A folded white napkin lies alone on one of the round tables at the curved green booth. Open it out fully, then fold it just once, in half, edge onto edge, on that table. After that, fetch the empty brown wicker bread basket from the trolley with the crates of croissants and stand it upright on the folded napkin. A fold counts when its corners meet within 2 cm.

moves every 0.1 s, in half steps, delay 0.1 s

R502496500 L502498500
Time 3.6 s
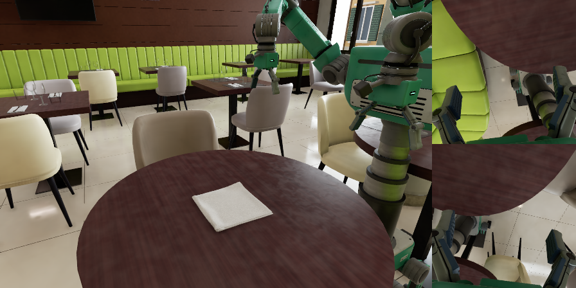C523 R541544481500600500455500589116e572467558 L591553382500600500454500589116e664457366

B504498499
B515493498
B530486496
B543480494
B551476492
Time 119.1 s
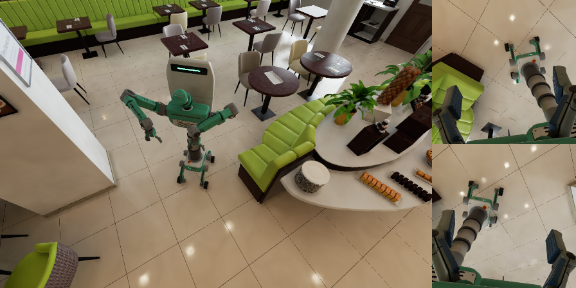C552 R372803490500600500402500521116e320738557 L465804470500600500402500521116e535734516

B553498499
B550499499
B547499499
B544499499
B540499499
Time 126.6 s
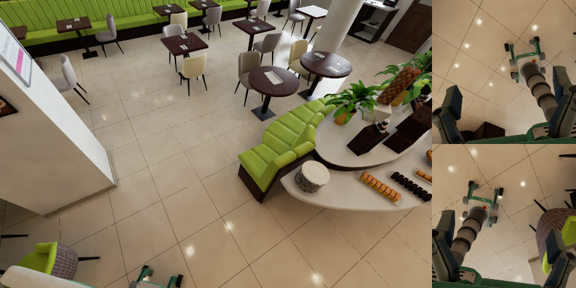C552 R289803117500600500402500521116e238738185 L382804096500600500402500521116e453734142

B511500500
B507500500
B504500500
hold
hold
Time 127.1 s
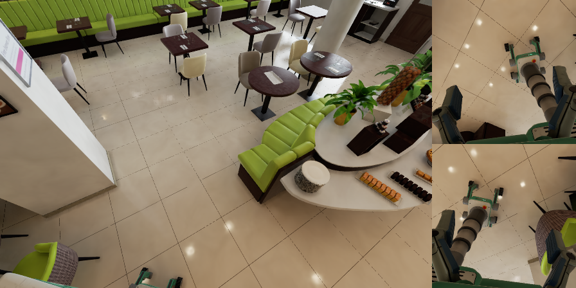C552 R288803113500600500402500521116e238738181 L381804093500600500402500521116e452734138

hold
hold
B503499501
B507498503
B512498504
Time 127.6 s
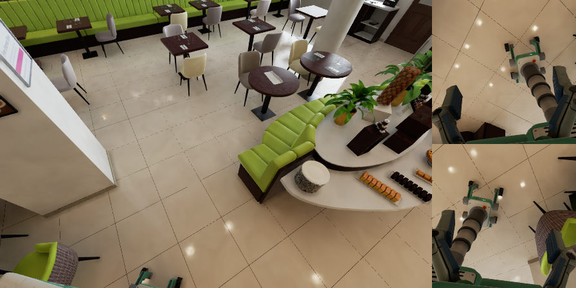C552 R288803113500600500402500521116e237738180 L381803093500600500402500521116e452734138

B516497506
B521496507
B525494509
B530494511
B533493512
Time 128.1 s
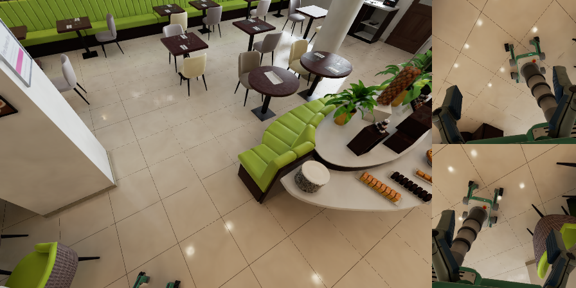C552 R286803100500600500402500518116e233738166 L380804083500600500402500518116e449734130

B537493513
B541492515
B545491517
B549490518
B552490518
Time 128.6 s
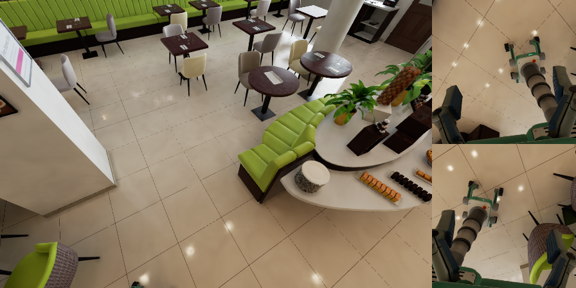C552 R284803076500600500401500513116e227738139 L378804064500600500401500513116e445734115

B555489519
B558488521
B561488523
B564488524
B567488524
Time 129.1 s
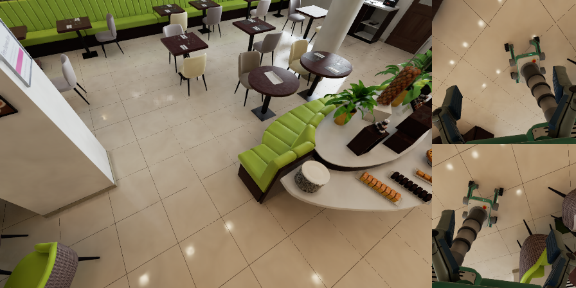C552 R282803042500600500400500505116e222738101 L377804037500600500400500505116e440734093

B569487525
B571486525
B573486526
B574486527
B576486528
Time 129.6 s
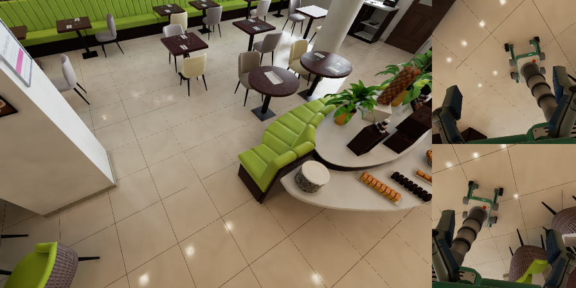C552 R284803001500600500400500496116e218738054 L379803005500600500400500496116e437734067

B577485528
B578485528
B579485528
B579485528
B579485529
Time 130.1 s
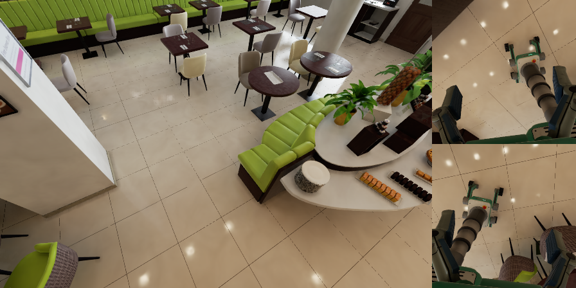C552 R290803000500600500401500486116e220738003 L385804000500600500401500486116e436734037

B578485529
B579486529
B578486528
B577486528
B576485527
